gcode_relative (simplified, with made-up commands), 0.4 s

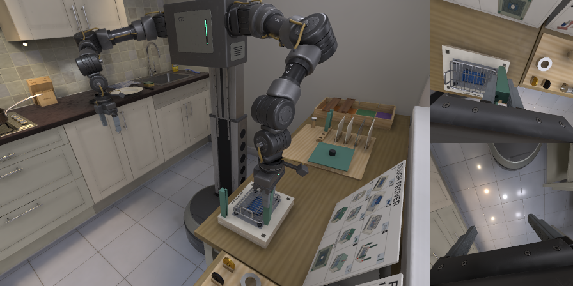R 491 -258 1002, 0 0 -100, 0 100 0, 110. L 469 548 924, -1 0 -100, 100 1 -1, 20. Base. Camera 974 761 1413, -69 -55 -47, -60 80 -6

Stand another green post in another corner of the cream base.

T2 G91 G1 X8.8 Y-3.3 Z-22.4 A-0.1 B-0.3 C-0.5 S9.1
